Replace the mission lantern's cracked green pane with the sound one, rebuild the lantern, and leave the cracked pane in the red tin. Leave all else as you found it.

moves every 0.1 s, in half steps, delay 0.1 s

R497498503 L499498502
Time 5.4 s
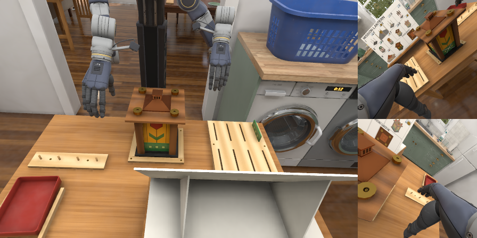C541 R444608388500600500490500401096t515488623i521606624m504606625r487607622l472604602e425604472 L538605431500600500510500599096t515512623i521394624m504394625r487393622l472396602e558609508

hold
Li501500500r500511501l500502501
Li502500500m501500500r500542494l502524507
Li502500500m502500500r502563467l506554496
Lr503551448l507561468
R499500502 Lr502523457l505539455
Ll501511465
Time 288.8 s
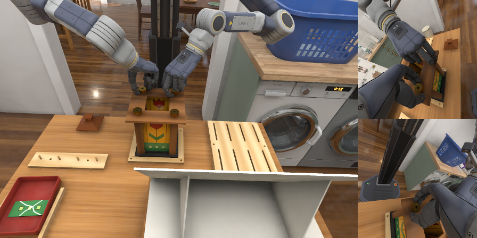C541 R473597396500600500546500589026t515526624i523566625m506567625r490540566l478539560e404538410 L501597396500600501561500579026t515473625i523432625m506433625r490460566l479461560e584565450

R499500502499394502500t500501500i500501500m500501500e586468457 L499498502498394499500t500500499i500504500m500504500
R500500503499450502500t500508498i500497499m500497499r500501499l501501499 L499500504500448497500t501499499
R499500502500538500500t500517495i499494497m500494497r500500497l501501497 L499504504501538496500t502495499i500499500m501500500e540474491
R497500503498592499500t501521493i499491497m500491496 L500504503501592496500t501490498i500500499m500502498r500500499l500500499
R499500504500604500500t503519494r500500497l501500497e416532550 L503504505501604498500t501482496i500504499m500505498r500500497l501500497
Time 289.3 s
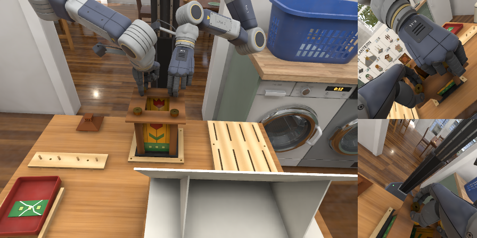C541 R473597395500600500517500598020t514529624i524564625m506564624r490540564l479540558e406537409 L501597395500600500534500594023t515474624i523435625m506436625r490460566l479461560e581568450

R499498504500602500500t504519494i499491498m499491497r500500497l500500498 L502502504500602500500t502476493i499508498m499509497
R500498503500596500500r500500497l500500498e425528561 L502500501500598500500t501479493i499508498m500509497r500500497l501499497
R500498503500594497500t505519494r500500497l500500498 L502500501502594501500i499509497m500510496r500500497l501500497e529420441
R500498503500592497500t505520494m500492497r500500497l500501498 L500500500502590501500t500481494r500500497l500500498
R499500504500590500500e449518564 L500500500500590500500t499481494r500500497l500500498
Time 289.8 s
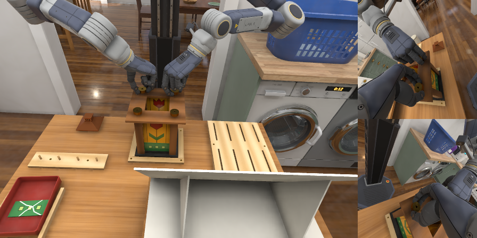C541 R473597395500600500590500544019t515529624i524563625m505563624r490540560l479540554e387545426 L501597396501600500596499529018t517469624i524436625m506436625r490460561l479461555e594545437

R499500504500590500500i498491497r500501498l500501498 L499500502500592500500
R499500504500590500500 L499500502502594501500r500499497l500499498
R501500506500590500500 L499498502502594501500
R502500504500590500500t505519494r499501499l500501499 L499498502502594501500
R502500504500592500500 L499500502500592500500r499499499l500499498e431474432
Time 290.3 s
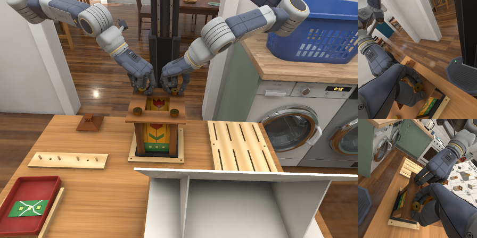C541 R473598396500600500592500460019t515530624i524563625m506563625r491541557l478541552e380552441 L501597395500600500584500445018t517469624i524436625m506436625r490459558l479460553e581541420

R502500504499596502500 L499500504500596500500
R502500504499602502500t504516495i498492497m500493497r500501499 L499498504500602500500t499483495i498507498m500509497r500499499l500499499e414470438
R503498503499606502500t502507498i499496499m500497499 L500498503501608498500t499493498i499503499m500504499l500500501
R502498501499602502500t500499500i500501500m500501500r500499500 L500498503501604498500t500501500i500499500m500499500r501501501e413468455
R500498503499534502500t500499500i500502500m500502500r500499501 L500498503501534498500t500502500i501498500m500498500r500501501
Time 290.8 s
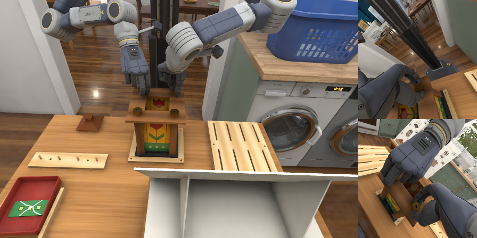C541 R473597396501600500521500402020t515528624i524563625m506563625r490542556l478542551e401574450 L501597395500600499503499400020t516471624i524436625m506436625r490458557l478459552e560533405

R502500504499446502500t500498500i500504500m500503500 L500500503500446500500t500502500i501497500m500497500
R500502503500404503500t500497500i500504500m500504500 L500500503500404500500t500503500i500496500m500496500e574528539
R499502504500396503500m500503500 L500498503500396500500i500497500m500497500
R497500503500398500500 L500498503502400501500t500503500i500499500r500500501l500501501e580526557
R496500502500404500500t499498500l500500501 L500498503502404501500t499502500r500500502l501502503
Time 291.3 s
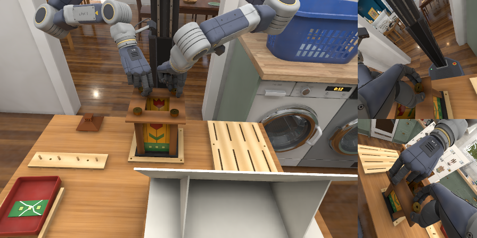C541 R474598396499600500571501429028t515525624i524568625m506568625r490541557l478542551e382556444 L501597395501600500558499418028t517474624i524431625m506431625r490459558l478459552e577539416

R497500500500408500500r500500501l500499501 L500500503500408500500i499499501m500499500r500499505l500501502
R500500500500410500500r500500502l500499501 L500500503499410502500t499501500r500500504l501502503e558518565
R501500498500410500500l500499501e523472446 L500498503499410502500r500500504l501501503
R502500501501408498500l501500501 L502500504500410500500e541516561
R502500504501408498500 L500500503500410500500r500500502e521542566
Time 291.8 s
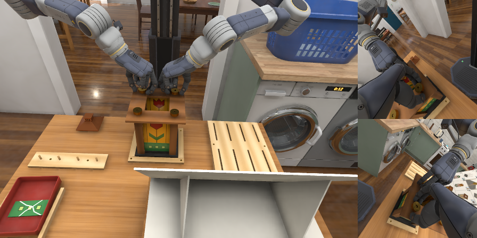C541 R473597395499600499600501508029t515524624i524569625m505567624r490541559l478541553e383542429 L501597396501600500600499492030t516476624i523431626m507431625r490459563l479462557e593544433

R502500504500408500500m500502500r500500501 L499500502500410500500l500500501
R502500501500408500500m500501500l500499501 L499500502500410500500e490556554
R500500500500408500500i500501500r500499507l500498506 L499500502500408500500t499499500i500501500r500500502l500499502
R499500502500404500500t501508499i499497500m500497500r500499505e580474439 L500500500500402497500t500492498i500504499m500503499r500500501l500499501
R500500503500398500500t502516496i499493498m500493498r500500501l501500501 L502498501500398497500t501486497i499507498m500506498r500500497l500499498
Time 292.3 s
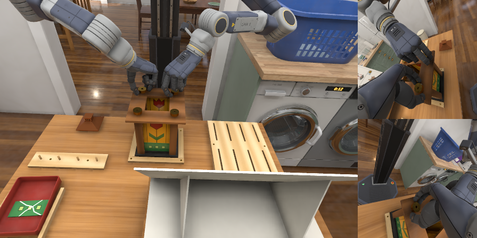C541 R473597396500600500556500583030t515524624i524569625m506569625r490540563l478539557e401537412 L501597396499600501570500572030t515476624i523431626m506430625r490459566l479461559e587562449

R500500503499394502500t502520494i499491498m500491497r500500497e593468449 L499498502498394499500t502480494i499510497m500510497r500500497
R500498503499400502500i499493498m500493497 L499500502498398499500t502482495i499508498r500500497
R500498503500438500500t500517495i499493499m500494498r500500497l500500498 L500500503500436497500t503481494r500500497l501499498
R499498504500478500500t499517495m500493498r500500497l500500498 L500500503500478497500t504480494i499507499m499505499l501499498
Ri499492498l500501498 Li499508498r499500497l501499498
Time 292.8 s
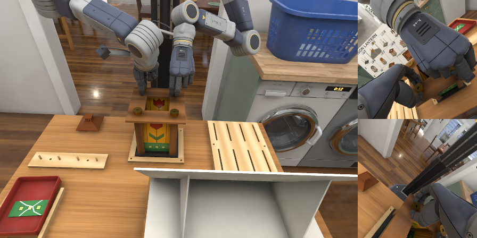C541 R473597395501600500482500598020t517530623i523565625m506564624r490540561l479540555e417532404 L501597396499600500499500600019t513471623i523436624m506436623r491459561l479460555e567576452

Rt499518495m500493498r500501497l500501498 Lm500506498r499500497l500500498
R501500506499508502500l500501498 L502500501501508498500l500500498
R499500504499548502500e467508512 L500500500501548498500t505480494r500499497l500500498
R499500504500588500500r500501499l500501498 L499502502500590497500
R501500506498604499500e415528542 L500502503500604497500
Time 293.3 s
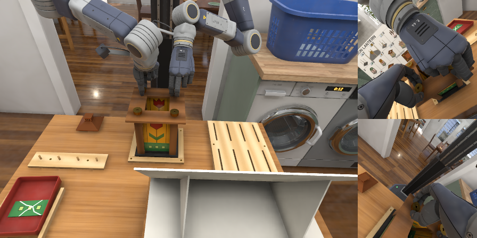C541 R473597395499600500505500600019t516530624i523564624m506564624r490541557l478541552e410534407 L501597395499600500523500597019t515471624i523437625m506437624r490459557l479459552e578571452

R500500503498606499500 L500502503501606498500t502480493r500499499l500499499
R500500503500602497500r499501499e418528557 L499502504503602500500
R500498503500596497500 L500502503502594501500
R500498503501592498500 L500502503502592501500
R500500503500590500500e443516562 L500500503502592501500
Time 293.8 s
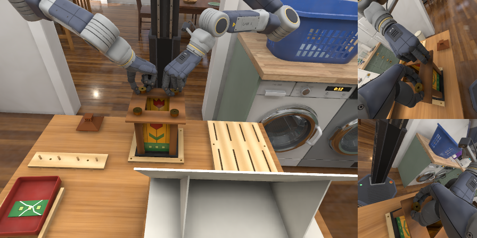C541 R473597396499600500585501553019t515530624i523564624m506564624r490542556l478542551e388542423 L501597396501600500592499538019t516470623i523436625m506437624r490458556l478458551e594547439

R500500503498590499500 L499500502502592501500i499509498r500499499
R500500503498590499500t503518494r500501499e462520560 L499500502502592501500t501482495
R500500503500590500500e480540561 L499500504500592500500
R500500503500590500500 L499500504500592500500
R502500501500590500500e514562553 L500500503500592500500
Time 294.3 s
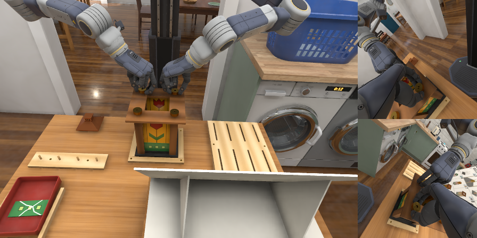C541 R473598396499600500595501470019t515530624i523564624m506564624r490543556l478542551e379549439 L501597395500600499589500454019t516470624i524436625m506436624r490457556l478458551e584541422

R502500501500592500500 L500500503501594498500
R502500501500600500500 L500500503501598498500
R502500501499604502500t502512497i500495499m500495498 L502500504501602498500t500488496i499506498m500504498e413472443
R500498500499608502500t500503500i500499500m500499500 L502500504500606500500t500497499i500501500m500501500
R500498500499582502500t500499500i500501500m500501500 L502500504500582500500t500501500i500499500m500499500e434476467
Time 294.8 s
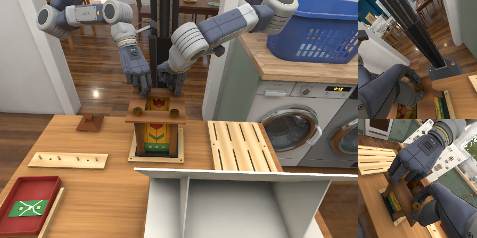C541 R473597396501600500532500405020t515529624i524564625m506564624r490543556l478542551e399572451 L501597395500600500515500401019t515471624i524436625m506436624r490457556l478458551e562534407

R500500503500500503500t500499499i500503500m500503500 L502500504500498497500t500502500i500497500m500497500
R500502503502424504500t501498499i500504500m500504500e420448484 L502500501500424497500t500502500i500496500m500496500e556518527
R497504503500396503500i500502500 L502500501500398500500t500502500i500496500m500496500
R496504505500396503500m500501500 L502498501500396500500m500499500e584530555
R496502505502402501500 L500498503500402500500t500502500m500499501r500501504l500501503
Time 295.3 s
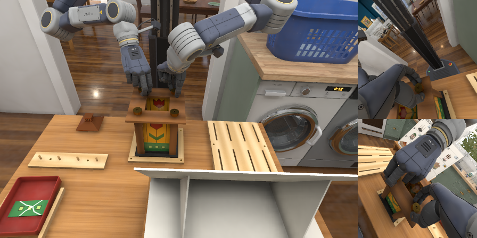C541 R474598396500600500562500422027t515526624i523567625m506568625r490543556l478542551e385560446 L501597395500600500548500412027t515474624i524431625m506432624r490457556l478458551e574538414

R497500503502406501500t500499500r500499502l500499501 L500498503499408502500m500499501r500501503e571522562
R497500500500408500500i500501500m500501500r500498502l501498502e485426442 L502498501499408502500r500502507l501502506
R498500499501408498500 L502500501500408500500t500501500r500501504
R500500500501408498500r500500502 L500500503500410500500m500499500l500500503
R502498501501408498500l500500501 L502500504500412500500r500500502l500500502e533530565
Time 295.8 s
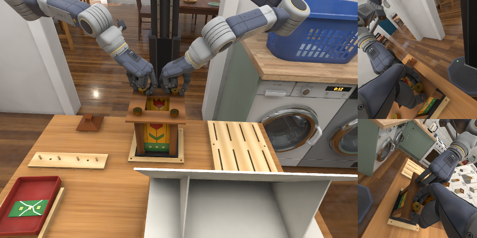C541 R473598396499600499600501499028t515525624i523568625m506569625r490541558l479540552e381543431 L501597395501600500598499483030t515476624i524431625m506431625r490459562l479461557e591544431

R503498505503408500500 L499500502499410502500i500499500m499498501l500500502e517544565
R502498501500408500500 L497498503500410500500r500500502
R500500503500408500500t500499501i500501501r500500502l500500503 L499500504500410500500r500500502e483560550
R499500502499406502500t500503501i500498501m500496501r500498507l501499506 L500500503498406499500t500495500i500504500m500505500
R499498502499402502500i500497501e585472440 L500498500500400497500
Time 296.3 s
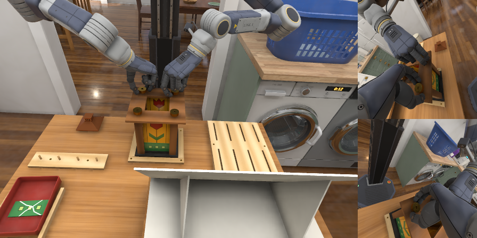C541 R473597396500600500564500577029t515525624i523569625m506569625r490542560l478540555e398538414 L501597396500600500577500563031t515476624i524430625m506430625r490459565l478460559e589559448

R499500502500398500500t500505500i500495500m500496500 L500498500501396498500i500504500m500505500
R499500502500394500500t500501500i500498500l500500501e589466453 L500500500498392499500t500501500i500504500m500504500
R500500503499434502500t500508498i500497499m500497499r500501499 L500502503500432497500t501498499i499500500m500501499
R500500503499522502500t500516496i499494498m500494498r500500497l500500498 L499502504500520497500t502489497i499503499m500503498r500500499l500500499
R499500502500584500500t501521493i499490497m500491497l501500497e434522531 L499504504500584497500t502482495i499506498m500507497r500500497l500500497
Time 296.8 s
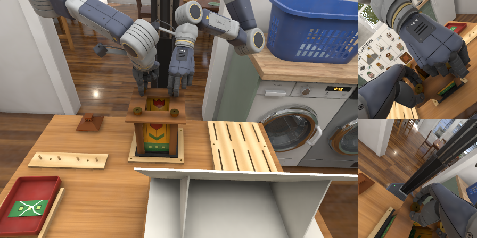C541 R474597396500600499496501600021t516528624i524564625m506564625r490540565l479539559e412533406 L501597395499600500514500599023t515473624i523435625m506436625r490459565l479460559e574573452

R499500504500602500500r500500497 L502502504501604498500t501484496m500506498l501500497
R499500504500604500500t503521493i499489497m500490496r500500497l501501497e415528555 L502502504501604498500t500482495i500506498m500508497r500500497
R500500503501598498500i498490497r500500497 L500502503500598500500t500481494i499508497m500509496r500500497l501499498
R499500504500594497500t504521493r500500497l500500498 L500502503500594500500l500500498
R499500504498592499500r500501497l500500498e435520565 L502500501502592501500i499507498r500500497l500500498e510440443
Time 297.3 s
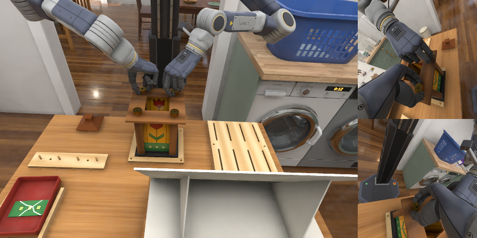C541 R473597395499600500578500562019t515529624i524563625m506563625r490540561l479540555e390541421 L501597396501600500588499548019t516470624i524437624m506437624r490459561l479460555e594549440

R500500503500592500500 L502500501502592501500l500500498
R500500503500592500500r500501498l500501498 L502500501502592501500i499508498r500499497l500499498
R499500504498590499500e469532565 L499500502500592500500
R499500504498590499500e484546564 L499500502500592500500
R499500504500590500500t504521493r500501499l500501499 L500500503502592501500r499499498l500499498
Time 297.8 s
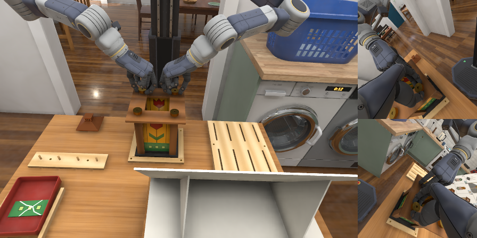C541 R473597396500600500598500480019t515530624i524563625m506563625r490541557l478541552e380548438 L501597396501600500593499463019t516470624i524436625m506436624r491459557l479459552e585542424

R501500506500590500500 L500500503502592501500
R502500504500596500500 L500500503500594500500e425472434
R502500504499602502500t504519494e575596545 L500500503498600499500t500483495m500509497r500499500
R502498504499606502500t502510498i499495499m500496499 L500500503500604500500t500492498i499504499m500504499
R502498501499608502500t499500500i500501500m500501500 L500500503500606500500t500500499i500499500m500499500r500500501e411470454
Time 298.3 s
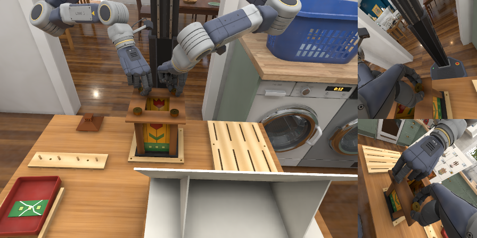C541 R473597396500600501544500410019t516529624i524564625m506563625r490542557l478541551e395570450 L501597395500600500527500404019t516470624i524437625m506436624r490458556l478458551e565535408

R503498503499580502500t499499500i500501500m500502500 L500498503500580500500t500501500i500498500m500498500r500501500
R502500504499536502500t500498500i500503500m500503500 L500498503501536498500t500502500i500497500m500497500
R500500503t501497500i500504500m500503500 L500500503t499502500i500497500m500497500
Rm500503500 Li500498500
Rr500500501l500500501
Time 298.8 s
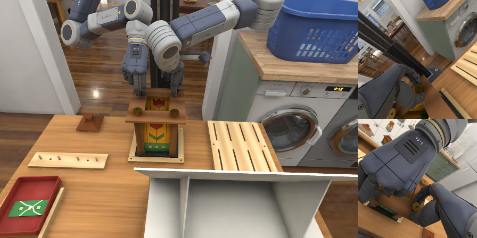C541 R473597396500600500498500400027t515526624i524568625m506567625r490542557l478541551e406576451 L501597396500600501480501402026t516474624i524433625m506433625r490458556l478458551e557532404

R500500503499486502500t500499500i500501500m500502500r500500503l500500503 L499500502497486500500
R500500503500444500500i500501500r500500504e437470495 L502500501497444500500
R499500502500408500500 L502498501500406500500t500501500m500499500r500501502l500501502e569526532
R497500503500396500500t499498500l500499501 L500498503500396500500i500499500r500501503l500502505
R499500504500396500500r500499501 L500498503500398500500t499502501i500498501r500501507l500501504e583528554
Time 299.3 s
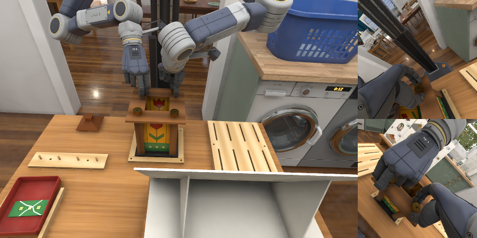C541 R473597396499600500545500411030t516525624i524569625m506569625r490542561l478541554e389565448 L501597395501600500530500405028t516475624i524433625m506432625r490459557l478459552e570537411

R499502504501402498500 L502500501499402502500m500499501l501502503
R500502503501408498500r500499501l501499501 L502500501499408502500r500500504l501501504e569524564
R500500503500408500500t500501500e485430445 L502498504502410501500m500499500r500500502l501501504
R500500500500408500500 L502498504500410500500r500500502
R502500501501410498500 L500500503500410500500r500500502e548514562
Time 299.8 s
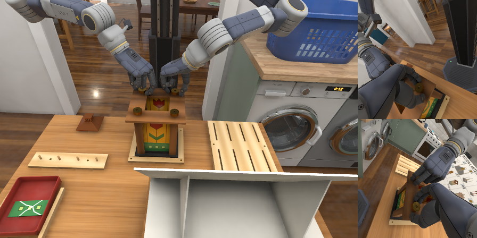C541 R473597396499600499598501482031t515524624i524570625m506569625r490540562l479540556e380544434 L501597395501600500594500466031t515477625i524431626m506430625r490460564l479461558e589543428

R500500503501410498500 L500500503500410500500e533528565
R503500505501408498500 L499500502500410500500i500499500e514548565
R502500501500408500500 L497500503500410500500
R502500501500408500500 L499500502498410499500
R500500503500406500500t500505500i500495500m500495500r500500504l500499504e577476436 L499500502498406499500t500494500i500505500m500504500
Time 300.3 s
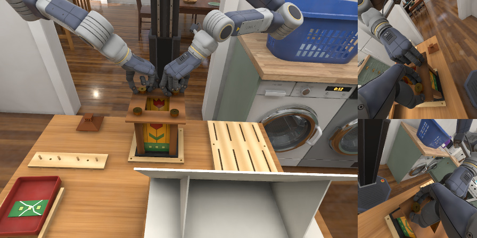C541 R473597396500600500577500564030t515524624i524570625m506569625r491540562l479540556e394540417 L501597396500600501587500549031t515476625i524430625m506430625r490460566l479461559e592555445

R500500503499402502500 L499500502500400500500
R499500502499396502500i500495500m500495500l500500503e589470446 L502500501498396499500t500494500i500506500m500504500
R500500503500394500500i500499500m500499500 L502498501500392497500t501499500i500504500m500504501
R500500503500434500500t500510497i499496498m500497498r500500499l500501499 L500500503500432497500t501495499i500502500m500501500
R499500502499520502500t500518494i499492497m500493497r500500497l501500497e486500504 L499504504500520497500t503486496i499505498m500504498r500500498l500499499
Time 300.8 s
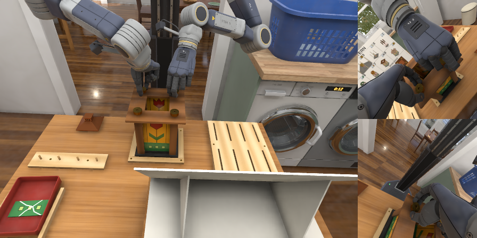C541 R474597396501600500495500600023t516527625i524565626m506564625r490540566l479539560e414533405 L501597395498600500512500599023t514474625i524436626m506435626r490460566l479461559e571574452

R497500503499584502500t501521493i499491497m500492496l501500497 L500504503500584497500t502479493i498508497m500507496r500500497l501500497
R499500504500604500500i499490498m499491497r500500497e417530546 L502502504501604498500t502477493i498509497m500508497
R500498503501604498500r499500497l501500498 L500502503501604498500t500478493i499510497r500500497l501500497
R500498503501598498500t504520494i498492498l500500498e421526560 L500502503500598500500r500500497
R499500504498594499500m500492497r500500497l500500498 L502500501500594500500l500500498e534422445
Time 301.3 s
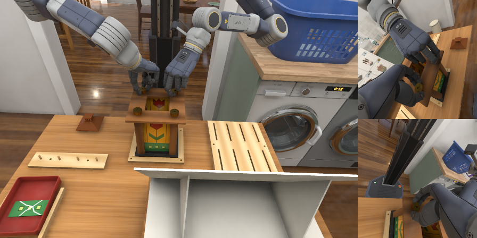C541 R473597395500600500566500575019t514529624i524563625m506563624r490540561l479539556e394540417 L501597396501600500578499563019t516470624i524437625m506436624r490460562l479461556e592553444

R499500504498592499500 L502500501502592501500m499508497r500500497l500500498
R500500503500590500500r500501497l500501498e445516561 L500500500502592501500
R500500503500590500500 L500500500500592500500r500499497l500499498
R499500504500590500500e469532565 L500500500500592500500
R499500504500590500500t505520493i499491497r500501498l500501498e486550566 L499500502502592501500t499480494
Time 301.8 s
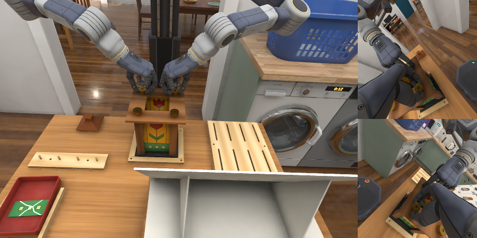C541 R473597396499600500600501497019t514529624i523563625m506563625r490541558l478540553e380545434 L501597396501600500598499481018t515470624i525437625m505436625r491459558l479460553e589543428

R500500503500590500500 L499500502502594501500r499499499l500499499
R502500504499590502500 L499498502502594501500
R502500504499596502500r499502499l500501499 L499498502500596500500
R500500503497602500500t505518494r499501500 L497500503500602500500t499482494r500499499l500499499e415468437
R502498501499606502500t502509498i499496499m500496499 L497500503500606500500t500491498i499505499m500504499
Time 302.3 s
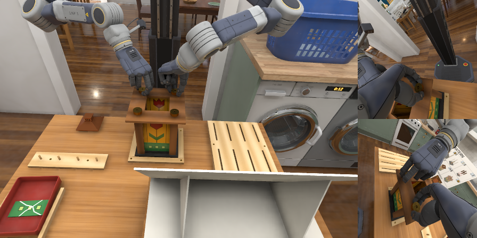C541 R473598396500600501560500420018t514530624i524563625m506563625r490543556l478542551e389565449 L501597395500600499546499411018t515470624i525437625m505436625r490458557l478459551e570537411

R502498501499606502500t499500500i499500500m500501500r501499500l500499501 L497498503500608500500t501500500i500499500m500499500r500501500l500501500e408470452
R500498503499550502500t500499500i500502500m500502500r501499500 L497498503503554500500t500501500i500498500m500498500r500501501l500501501
R500500503500462503500t501498500i500503500m500503500 L500500503503464500500t499502500i500497500m500497500e522508510
R500500503499410504500t501497500i500504500m500503500 L500500503500410500500t499503500i500497500m500496500
R499500504499396502500m500503500 L500498503500396500500t501505500i500495500m500496500r500500502l501500502e581530550
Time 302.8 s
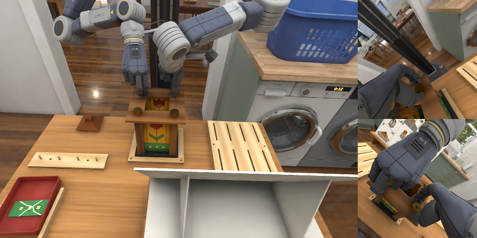C541 R474597396500600500534500406025t515526624i524566625m506566625r491542556l478541551e392568449 L501597395500600500518500402024t514473625i525434625m505433625r490459557l478459552e567536409

R499502504500398500500t500498500r500500501 L500498503500398500500m501498500r500500504l501501504
R499500502500404500500i500501500r500499502l501500501 L500498503500406500500i499498500r500501503l500501503e572526561
R497500500500408500500m500501500r500499503e470418442 L500498503500410503500r500501506l501502503
R498500499500408500500i501501500l500500501 L500500503500410503500t500499500m500499501l501501503
R500500500500408500500r500500502l500500502 L500498503500410500500r500500504e552514563
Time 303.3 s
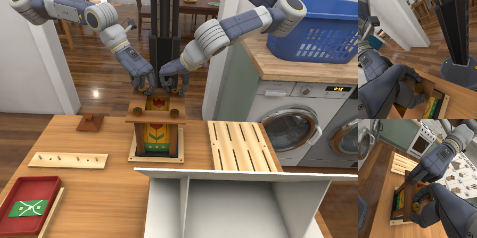C541 R473597396499600500596501471030t515524624i524569625m506569625r491541558l478541552e379545435 L501597395500600500590500456032t515477625i524430625m506431625r490460563l479461556e587544426

R500500500501408498500 L502500504500408500500l500500502
R500500503501406498500i500501500 L502500504500406500500r500500501e526538570
R503500505500404500500l500499501 L499500504500406500500m500499500l500500501
R502500501500406500500r500500502l501499502 L497500503500408500500e490558554
R500500500500408500500r499499506l501498505 L499500502500410500500t501498500m500501500
